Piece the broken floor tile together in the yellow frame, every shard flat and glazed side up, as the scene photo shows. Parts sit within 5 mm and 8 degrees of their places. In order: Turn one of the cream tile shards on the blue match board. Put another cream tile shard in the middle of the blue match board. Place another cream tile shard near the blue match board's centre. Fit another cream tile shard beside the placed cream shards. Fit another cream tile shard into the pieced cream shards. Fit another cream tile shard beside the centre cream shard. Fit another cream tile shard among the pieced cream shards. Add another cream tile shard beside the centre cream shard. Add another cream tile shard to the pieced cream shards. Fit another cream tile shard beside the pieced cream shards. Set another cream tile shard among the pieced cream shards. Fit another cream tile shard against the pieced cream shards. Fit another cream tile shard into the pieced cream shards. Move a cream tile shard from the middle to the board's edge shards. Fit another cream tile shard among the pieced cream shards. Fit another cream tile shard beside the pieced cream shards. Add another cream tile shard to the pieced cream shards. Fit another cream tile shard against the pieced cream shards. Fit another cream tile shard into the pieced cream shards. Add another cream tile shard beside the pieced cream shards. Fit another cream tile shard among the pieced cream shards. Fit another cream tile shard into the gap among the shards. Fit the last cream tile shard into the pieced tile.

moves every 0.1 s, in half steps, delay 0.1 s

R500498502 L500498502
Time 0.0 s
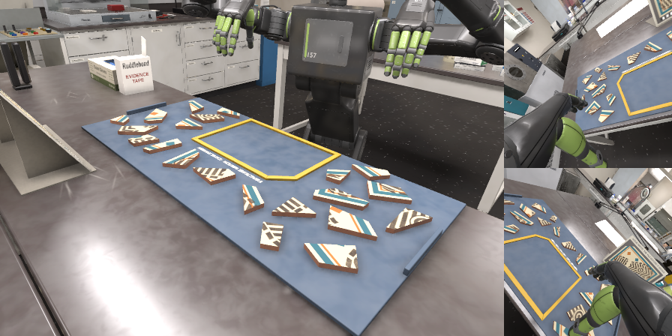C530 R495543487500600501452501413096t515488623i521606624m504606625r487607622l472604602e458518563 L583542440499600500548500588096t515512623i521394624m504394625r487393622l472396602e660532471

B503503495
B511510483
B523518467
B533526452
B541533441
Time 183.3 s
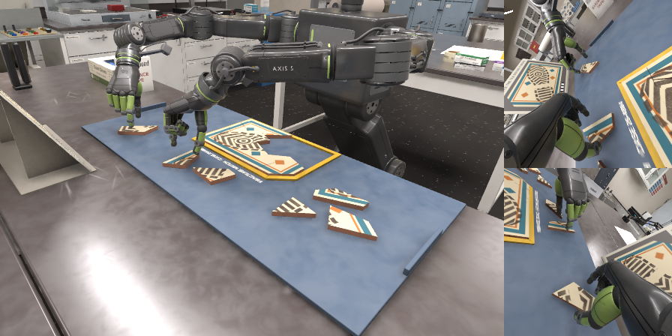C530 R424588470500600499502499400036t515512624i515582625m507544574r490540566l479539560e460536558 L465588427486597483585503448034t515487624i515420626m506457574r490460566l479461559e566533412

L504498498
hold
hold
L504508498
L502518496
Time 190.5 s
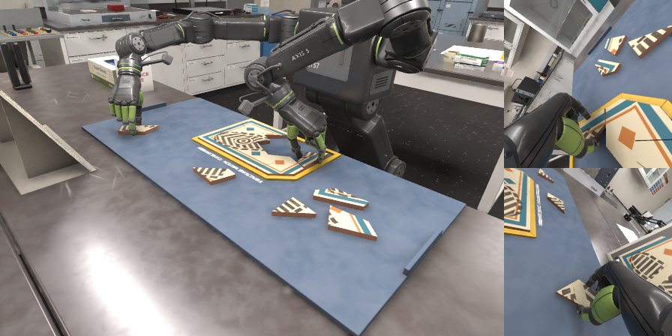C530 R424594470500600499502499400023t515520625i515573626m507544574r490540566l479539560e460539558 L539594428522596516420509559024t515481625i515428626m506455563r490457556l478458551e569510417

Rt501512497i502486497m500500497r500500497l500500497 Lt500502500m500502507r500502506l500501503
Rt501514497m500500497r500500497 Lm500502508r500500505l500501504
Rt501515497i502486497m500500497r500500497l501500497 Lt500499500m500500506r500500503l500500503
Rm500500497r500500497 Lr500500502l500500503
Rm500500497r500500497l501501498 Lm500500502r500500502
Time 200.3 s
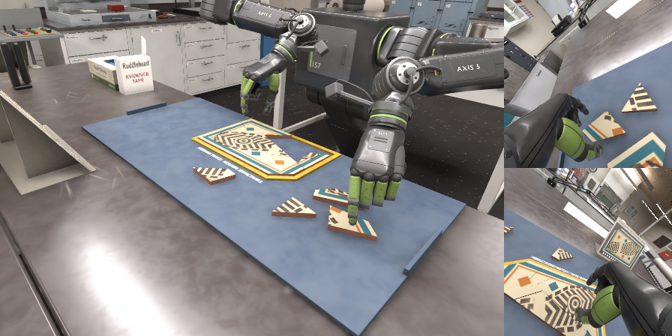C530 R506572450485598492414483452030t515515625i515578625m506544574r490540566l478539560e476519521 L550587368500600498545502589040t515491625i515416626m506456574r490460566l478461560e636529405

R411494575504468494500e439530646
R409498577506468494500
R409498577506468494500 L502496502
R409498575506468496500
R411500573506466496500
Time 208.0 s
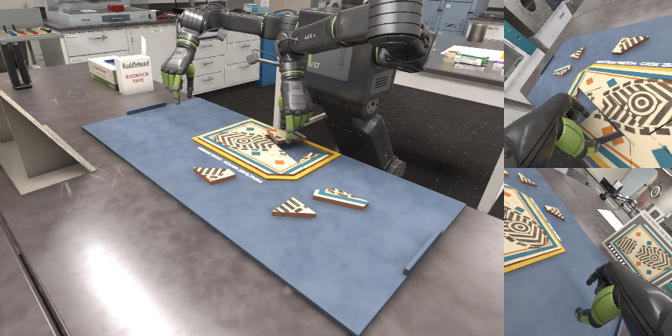C530 R454580494500600500462500408030t515515625i515578625m506544574r490540566l478539560e466535593 L527591454497599516484484597027t515482624i516425625m506454563r490458556l478458551e567516415

L504510500
L502508502
L500504504500498500500
L500500506
L498498508500498500500
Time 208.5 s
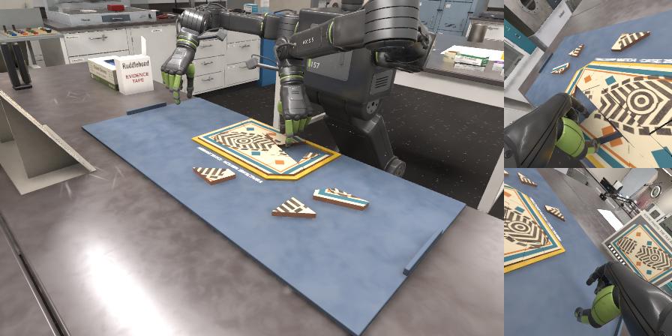C530 R454580494500600500462500408030t515515625i515578625m506544574r490540566l478539560e466535593 L527594455497599516483484597027t515482624i516425625m506454563r490458556l478458551e566517415

L498498508500498500500
hold
Lt501487498i501517497r500499499
hold
hold
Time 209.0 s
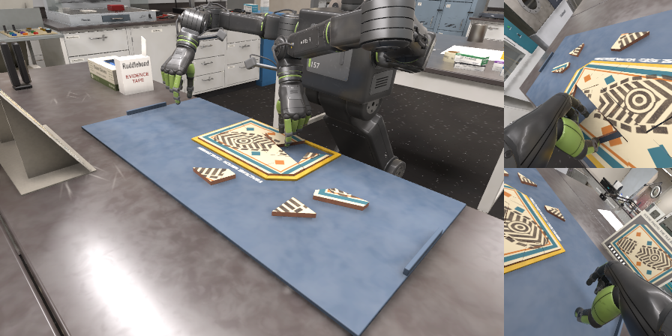C530 R454580494500600500462500408030t515515625i515578625m506544574r490540566l478539560e466535593 L526594456497599516482484597027t515481624i515424626m506454563r490457556l478458551e565518416

Lt501494499i501509499
Lt500501500i501500500
Lt500503500i501498500
Lt500505500i500497500
Li500497500
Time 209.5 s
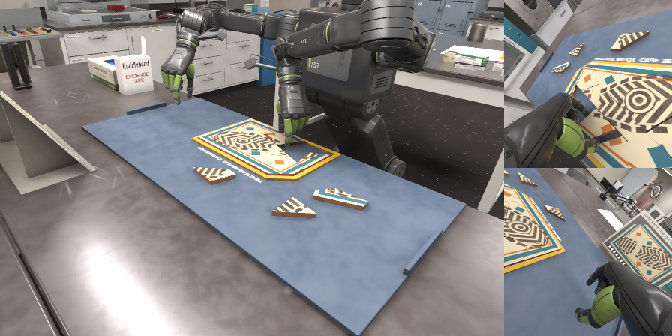C530 R454580494500600500462500408030t515515625i515578625m506544574r490540566l478539560e466535593 L526594456497599516482484597028t515481624i515421626m506454563r490457556l478458551e565518416

Lt500506500
Lt500507501
hold
Lt500508501
Lt500509500
L500500506t499510500
L498500512t499511500
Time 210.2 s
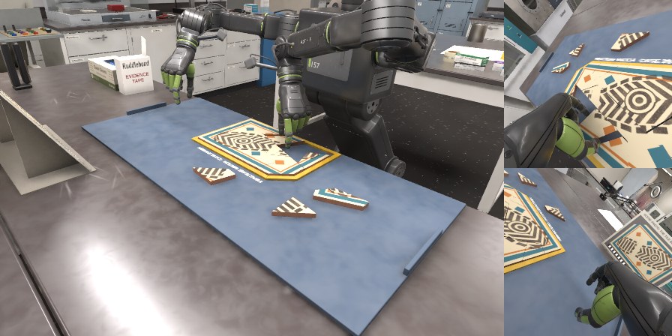C530 R454580494500600500462500408030t515515625i515578625m506544574r490540566l478539560e466535593 L526593456497599516482484597030t515482624i515419626m506454563r490457556l478458551e565517416

L496498516i500501500
L498500516t500514501
L500500510t500504500
Lt501496500
L504494498t500494500
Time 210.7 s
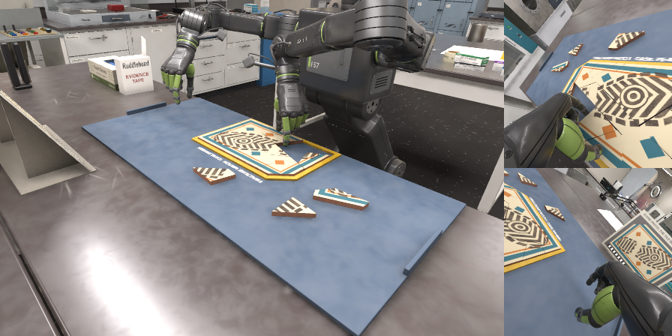C530 R454580495500600500462500408030t515515625i515578625m506544574r490540566l478539560e466535593 L525594459497599516482484597041t514492624i515418626m506454563r490457556l478458551e562518418

L504484496t500496500
L504474496t500498500e508474506
L504468498m500501504r500502503l500501501e510460510
L504472500m500502507r500501503l500500503e508462512
Lm500502507r500502506l500501503
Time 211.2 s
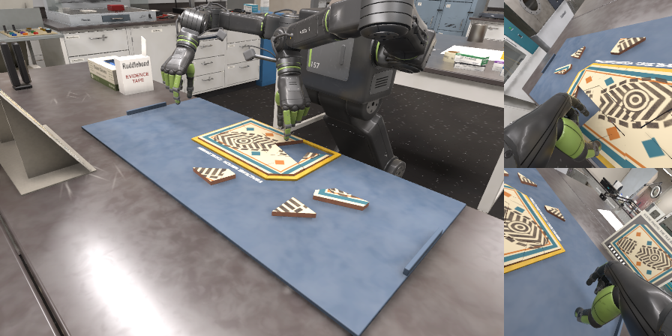C530 R454580494500600500462500408030t515515625i515578625m506544574r490540566l478539560e466535593 L526588458497599516482484597035t515487624i515419626m506455565r490458557l478459552e564512418

Lm500500506r500501504l501502506
Lm500500504
Lt500501501m500500503r500500502l501501504
Li500499500m500500503
Lt500506501i502492501m499499512
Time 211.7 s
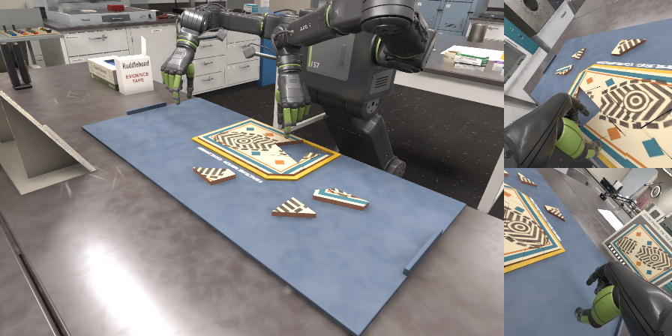C530 R454580494500600500462500408030t515515625i515578625m506544574r490540566l478539560e466535593 L526587458497599516482484597034t515487624i515419626m506457573r490459563l479461559e565510419

Lt500514500i505484500m499490532r500500501
Lt500521499i505482499m499461546r500500502
L502498500t501519498i506484498m501441536
Lm501456516r500500502
Lm501475501
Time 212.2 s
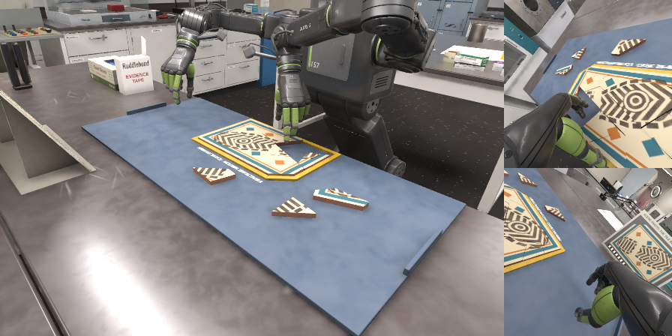C530 R454580494500600500462500408030t515515625i515578625m506544574r490540566l478539560e466535593 L525587458497599516482484597093t515510624i522396625m506409626r490459565l479461559e565510419

Lm500490499
hold
L504490496500498500500t500489501i500512501m500512500
L504474486498496500500t500484501m500513500
L504466470498490500500i500512500m500512500e526472498
